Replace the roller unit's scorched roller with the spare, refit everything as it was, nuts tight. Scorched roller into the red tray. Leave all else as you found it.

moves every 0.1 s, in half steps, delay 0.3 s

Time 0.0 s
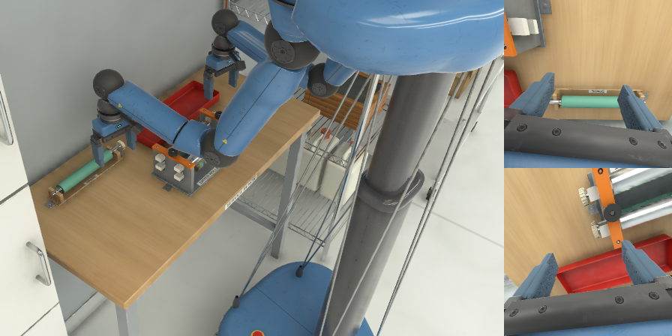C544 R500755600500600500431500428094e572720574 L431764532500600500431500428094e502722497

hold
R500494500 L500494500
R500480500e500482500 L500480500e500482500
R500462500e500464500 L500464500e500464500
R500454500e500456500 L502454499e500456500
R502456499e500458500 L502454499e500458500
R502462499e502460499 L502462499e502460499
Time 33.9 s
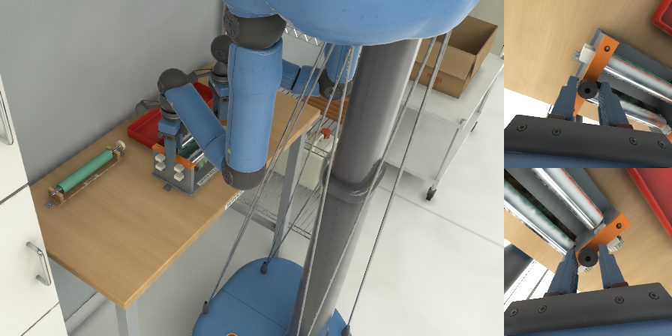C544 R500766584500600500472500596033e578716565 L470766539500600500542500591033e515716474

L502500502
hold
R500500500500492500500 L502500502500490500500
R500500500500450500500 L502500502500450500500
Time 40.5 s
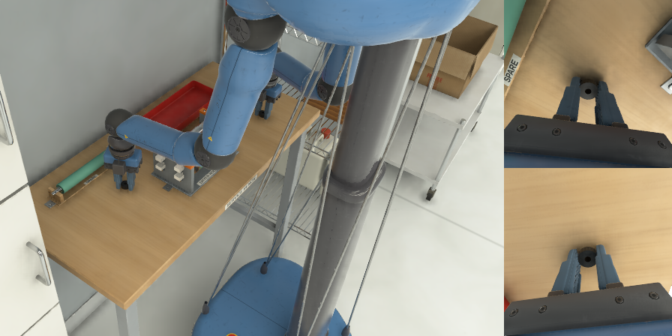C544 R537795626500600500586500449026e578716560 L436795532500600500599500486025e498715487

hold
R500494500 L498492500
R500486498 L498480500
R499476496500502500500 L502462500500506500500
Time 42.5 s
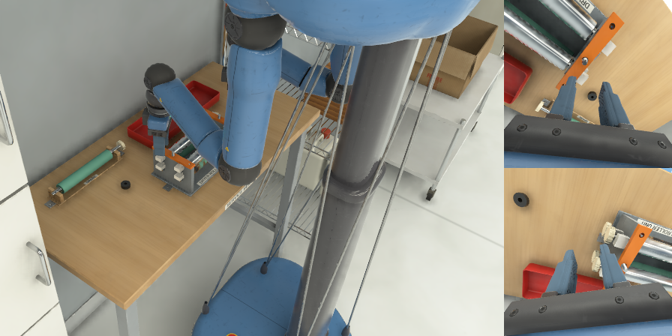C544 R510763595500600501484501401036e582716562 L463761537500600500482500402035e513716477

R484532481498520500500 L509536502500514498500
R494524493 L502524500
hold
R500504500500500502475 L500502500502500500476
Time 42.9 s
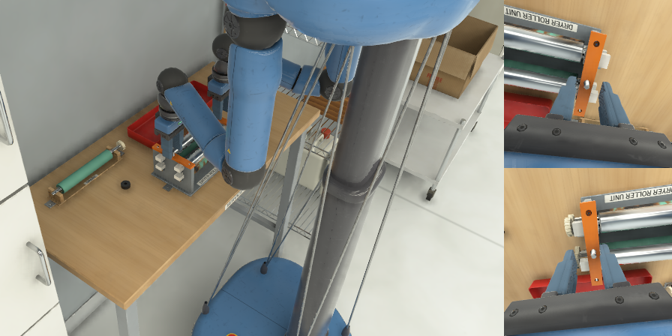C544 R501766585500600500446500416036e578716565 L469766539499600500445499417035e515716474

hold
R500500500500500500500
hold
hold
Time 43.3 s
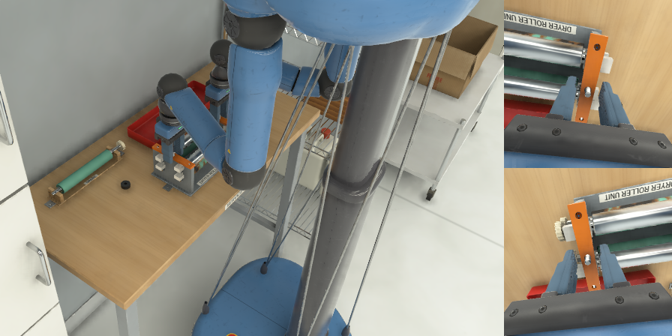C544 R500769584500600500444500417036e578716565 L469769539500600500443500418035e515716474

hold
hold
hold
R500482500 L500482500
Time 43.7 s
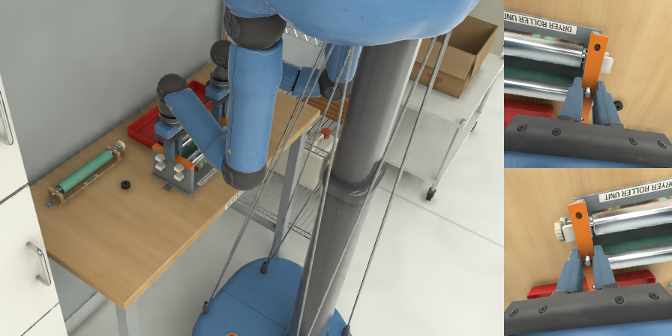C544 R500769584500600500444500417019e578716565 L469769539500600500443500418019e515716474

R500466500 L500466500
R503458503 L497458497
R513460511 L493460487
R531484530 L476484464
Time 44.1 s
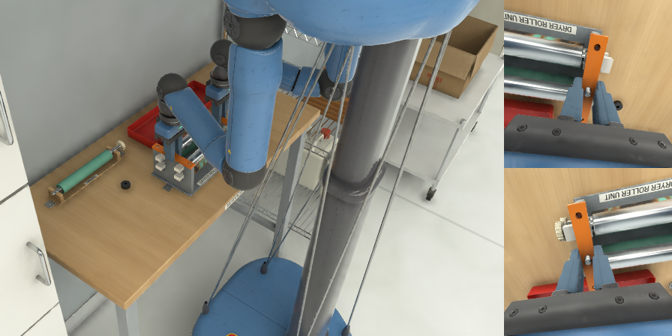C544 R500768584500600500444500417019e578716565 L469768539500600500443500418019e515716474

R552514550 L461514443
R564536559 L454536430
R567548563 L451548425498500502500
R565556561 L451556425
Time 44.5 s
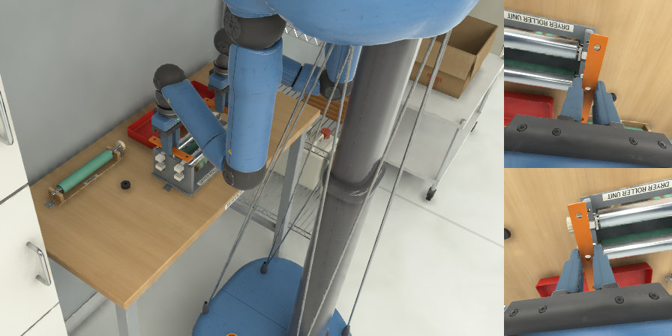C544 R503761588500600500444500417019e579716564 L467761535500600500443501418019e516716474

R562560560 L451562429
R560568556 L454568432
R553574552 L458574440
R540576540 L470576456
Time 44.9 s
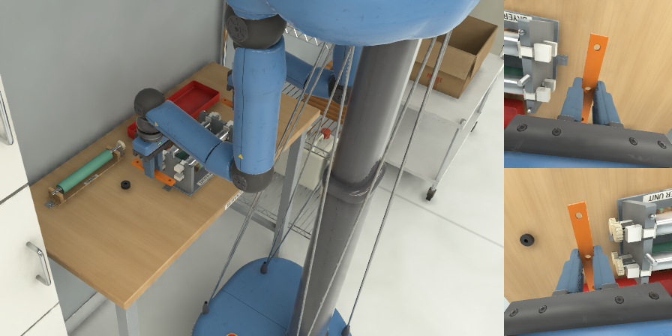C544 R518771601500600499444499417019e585715559 L456771520500600501443501418019e520716472

R526570527 L479570472
R515554513 L491554486
R505534503 L497534495
R500516500 L500516498
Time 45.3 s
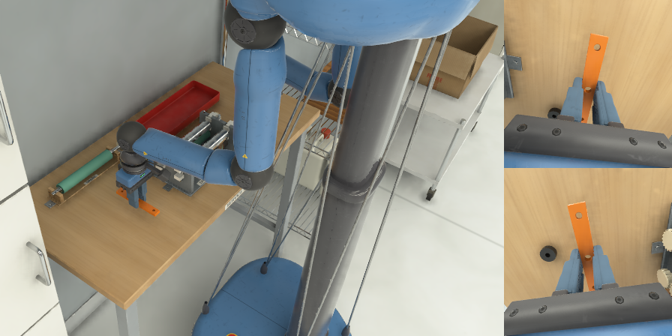C544 R528785611500600499444499417019e584715556 L448785508501600500443501418019e519716474

hold
hold
R500500500500500500515 L502500500500500500515
hold
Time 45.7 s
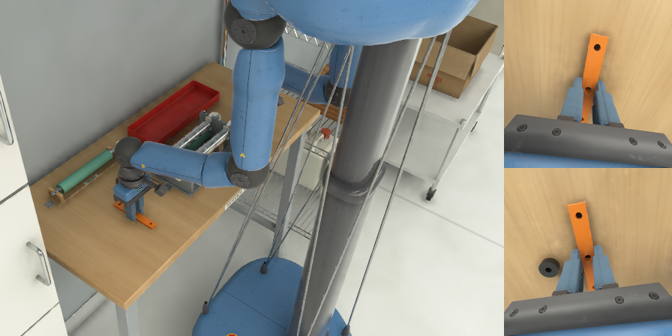C544 R530795614500600500444500417019e582715556 L446795505500600500443500418019e517716475

hold
hold
hold
hold
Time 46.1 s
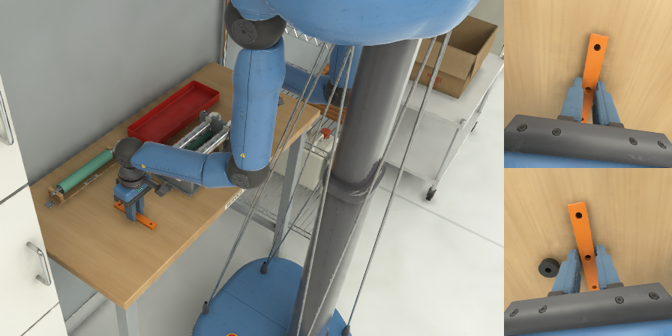C544 R530795614500600500444500417033e582715556 L446795505500600500443500418020e517716475

R500496500 L500496500
R500484500 L500482500
R500466498500496500500 L502466502500502500500
R493442485500478500500 L513444513500522500500
R481426469500456500500 L526426525500544500500
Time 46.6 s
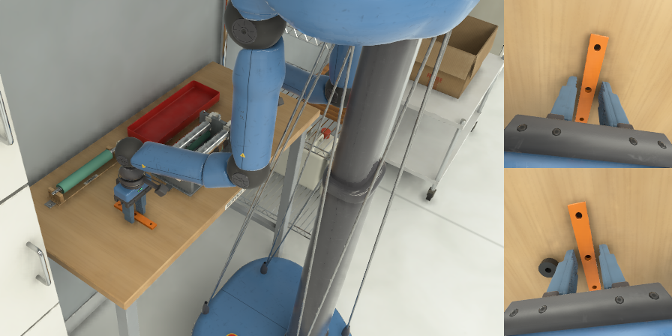C544 R530795614500600500444500417034e582715556 L446795505500600500443500418034e517716475

R472426457500438500500 L538426534500562500500
R466434450500424500500 L546434541500576500500
R464442449500420500500 L548442543500582498500
R464448449498418500500 L549448544500582498500
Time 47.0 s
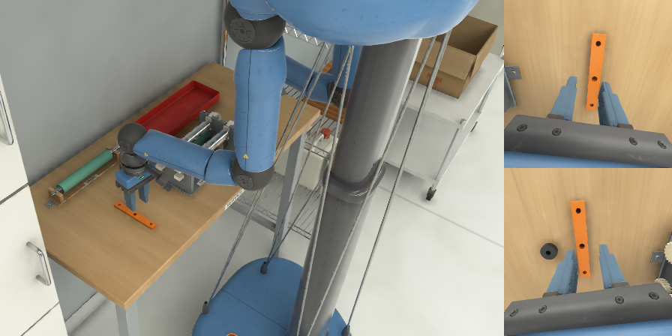C544 R528783610500600500459500409034e585715555 L449783508500600500430500428034e521716473

R464454449498418498500 L549454544500582500500
R462458447500418500500 L549458544500582498500
R464464447498420500500 L549464544500580498500
R466472450498422500500 L546472543502576498500
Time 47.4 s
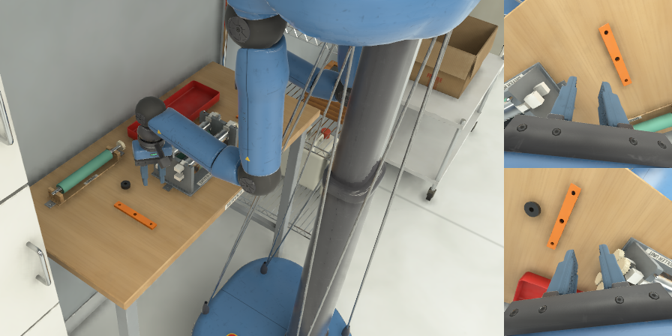C544 R521770599500600501516501401034e589714557 L459770517499600500402499479034e523715469

R472488459498438500500 L538490533502562498500
R479508472500458500500 L526508523500544500500
R491534486500478500500 L513534511500522500500
R497550497 L505550503
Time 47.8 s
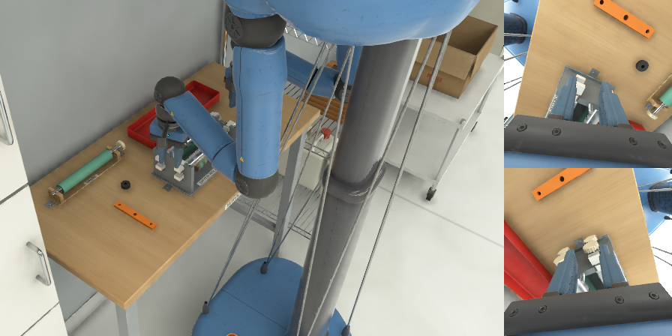C544 R513762588500600500570500428034e588715561 L470762526500600500408500538034e522715467

R500546500 L502546500
R500532500 L500532500
R502516500 L500516500
R502504500500500500478 L500504500500500500478
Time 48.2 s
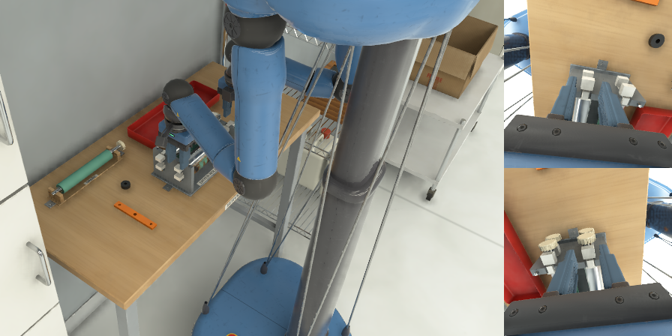C544 R511768584500600500583500444034e587715562 L473768530500600500417500556034e521715466

hold
hold
hold
hold
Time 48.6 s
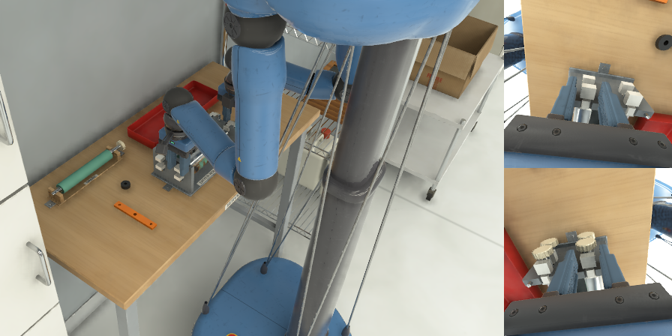C544 R511773584500600500583500444034e588715562 L473773529500600500417500556034e521715466

hold
hold
L502500500500500500490
R500500498500500500490
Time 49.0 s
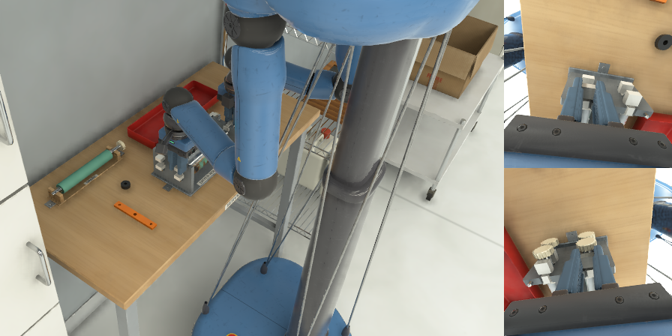C544 R511773584500600500583500444019e587715562 L473773530500600500417500556018e521715466

hold
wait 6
R500484500 L500484500
R500466500498500500500 L500468500
R505452503 L499456496502500500500
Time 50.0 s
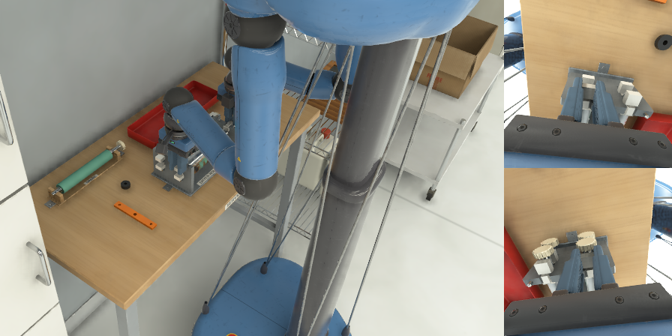C544 R511773584500600501583500444019e587715562 L473773530499600500417500556018e521715466

R513450511497500503500 L496456491503500497500
R530476534489500507500 L482484473507500494500
R543510556484500510500 L469518454510500492500
R548540559484500512500 L463546445514500491500
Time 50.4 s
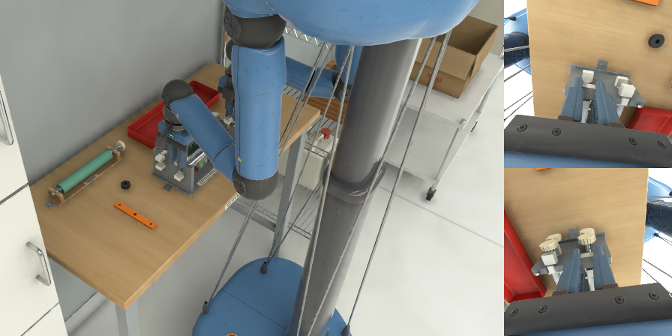C544 R511765585499600499583500444019e587715562 L473766529500600501417499556018e521715466

R545564554488500511500 L463564443514500491500
R534582544492500508500 L466576448513500493500
R525592531493500504500 L470580457511500493500
R514588517497500503500 L479578472507500496500
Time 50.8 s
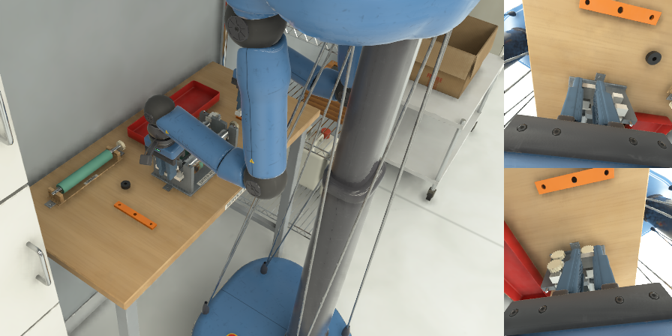C544 R519767595493599489583500444019e589714556 L467769521506599509417500556018e526715466

R506578509 L488572484
R503558503500500500500 L496554493
R502534502 L499532496
R502514500 L502514498500500500500
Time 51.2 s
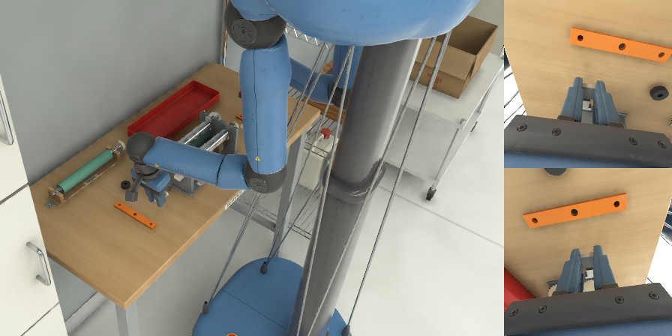C544 R525788602488598482583500444019e585715554 L461788511512598518417500556018e527715471

hold
hold
R500500500
R500500500500500500515 L500502500500500500515
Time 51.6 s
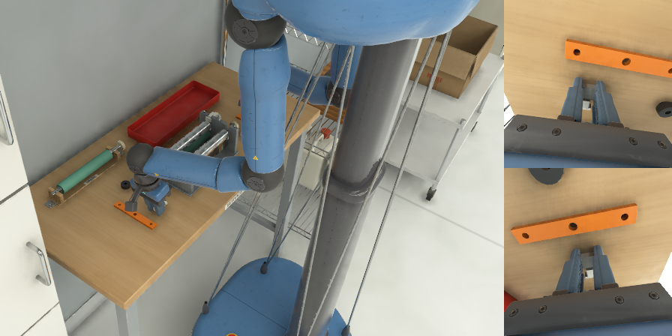C544 R525795602488598482583500444019e583715555 L460794510512598518417500556018e525715472

hold
hold
hold
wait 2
R500496500
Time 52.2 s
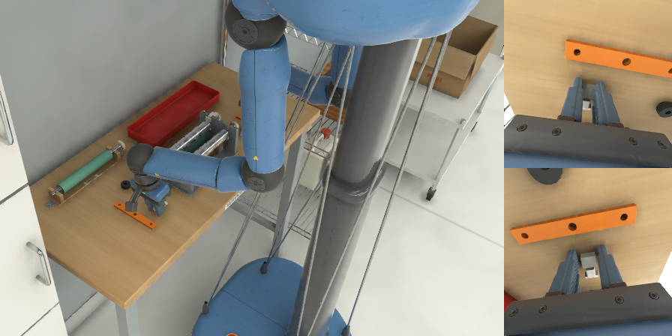C544 R525795602488598482583500444034e583715555 L460794510512598518417500556019e525715472

R500484500
R500468500500500500511
R497442497
R493420489502500500500
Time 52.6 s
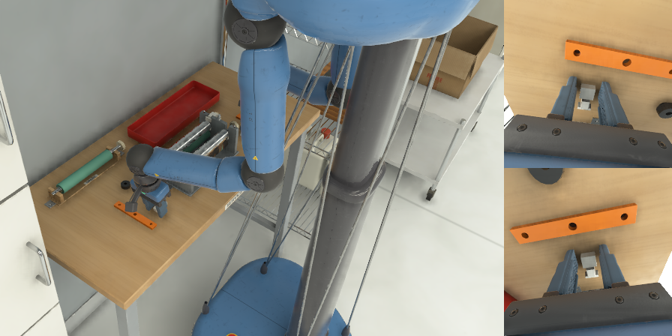C544 R525795602488598482583500444034e583715555 L460795510512598518417500556033e525715472

R485414477503500497500
R473418463503500497500
R462428449503500497500
R455442436505500495500
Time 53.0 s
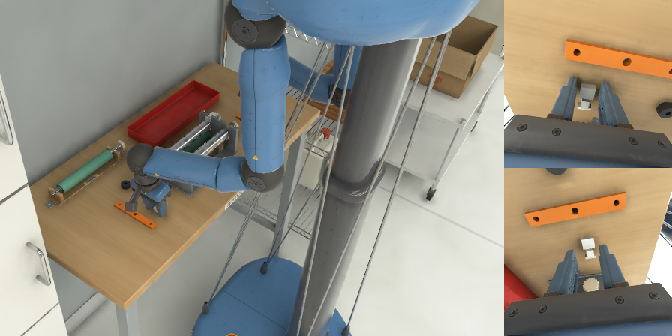C544 R524782601488598483583501444035e586714553 L460795510512598517417500556033e525715472

R449456429507500494500
R445466426507500494500
R442478425507500494500
R441488421507500494500
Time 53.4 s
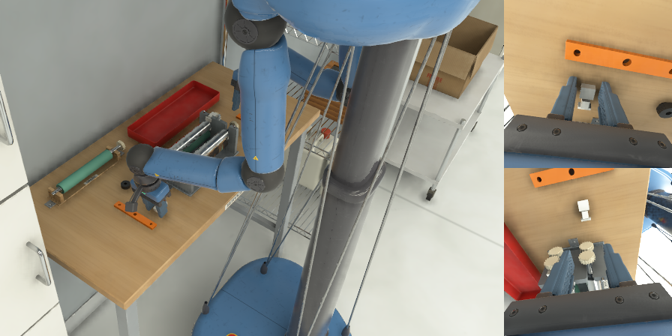C544 R517766591491599488583500444045e590714556 L460795510512598518417500556033e525715472

R441500419507500494500
R442512423507500494500
R447532430505500495500
R456550440505500495500
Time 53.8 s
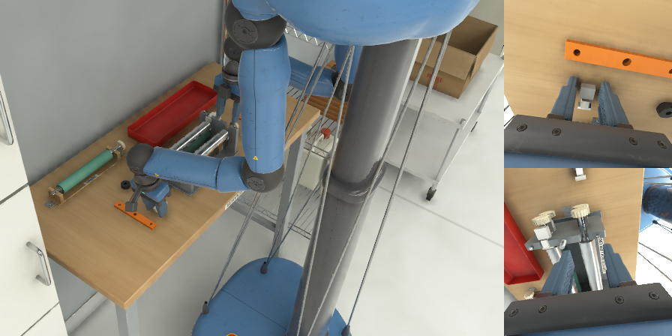C544 R505761574495600494583501444045e585715564 L460795510512598517417500556033e525715472

R474562465
R491564486
R500550498
R502532500 L502498502
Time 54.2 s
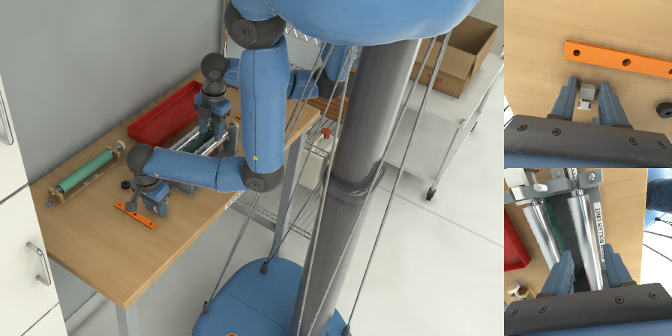C544 R494768559500600500583500444045e573716566 L460795510512598517417500556033e525715472

R500516500
hold
hold
R500498500500500500460
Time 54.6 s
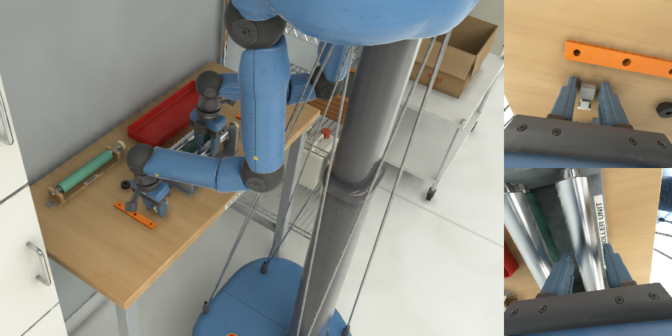C544 R492778558500600500583500444045e572716566 L461795511512598518417500556033e525715472

R502500500500500500460
R502500500500500500460
R500500500500500500460
R502500500500500500469
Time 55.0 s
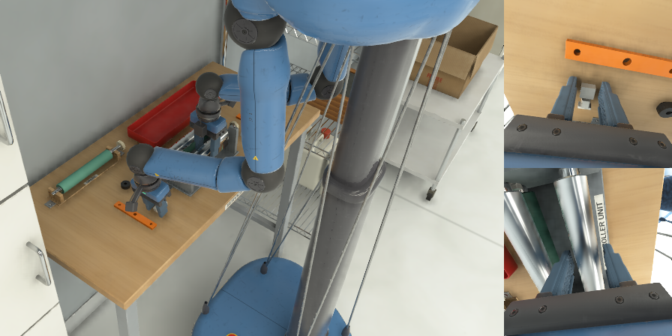C544 R492779557500600500583500444045e572716566 L461795510512598518417500556033e525715472

hold
hold
hold
hold
